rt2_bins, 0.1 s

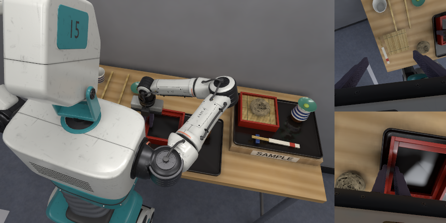R 372 -60 854, 0 0 -100, 15 -99 0, 19. L 356 260 1147, 0 0 -100, 0 -100 0, 128. Base. Camera -224 -309 1866, 56 15 -82, 32 -95 4

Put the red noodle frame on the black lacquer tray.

0 128 128 128 128 128 128 183 128 128 128 128 128 128 0 128 128 128
